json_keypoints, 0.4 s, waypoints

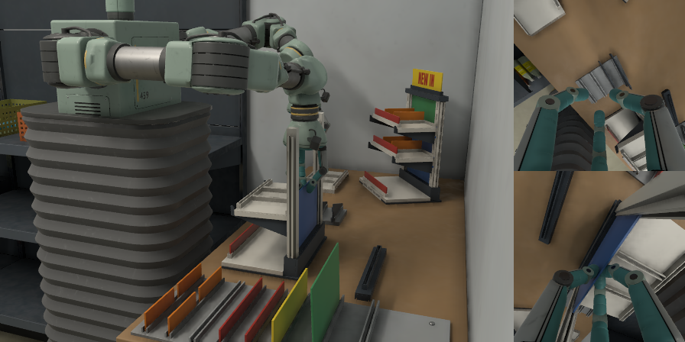R 484 -3 929, 3 0 -100, -100 0 -3, 0, tips 0 -9 147, 7 4 145, -5 4 146. L 405 319 959, 18 0 -98, 98 0 18, 36, tips 0 26 146, 23 -13 146, -22 -13 147. Base. Camera 784 -1091 1260, -34 90 -25, 93 36 0
{"right": {"points": [480.3, -3.8, 1049.2, 493.9, -3.4, 929.5, 473.9, -3.4, 928.9], "thumb": [0.0, -8.7, 146.7], "index": [6.6, 4.2, 145.4], "middle": [-5.2, 4.2, 146.0]}, "left": {"points": [382.4, 318.7, 1077.3, 432.1, 318.4, 964.6, 377.1, 318.7, 954.2], "thumb": [0.0, 25.7, 146.2], "index": [22.7, -13.3, 146.4], "middle": [-22.4, -12.8, 146.6]}, "base": [0.0, 0.0, 0.000]}

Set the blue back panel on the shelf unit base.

{"right": {"points": [480.4, -4.9, 1048.3, 496.2, -4.5, 928.7, 471.7, -4.5, 928.0], "thumb": [0.0, -12.1, 147.0], "index": [9.7, 6.2, 145.7], "middle": [-7.7, 5.3, 146.7]}, "left": {"points": [382.7, 318.5, 1077.1, 432.5, 318.4, 964.4, 377.2, 318.7, 954.0], "index": [23.1, -13.3, 146.5], "middle": [-22.6, -12.8, 146.6]}}
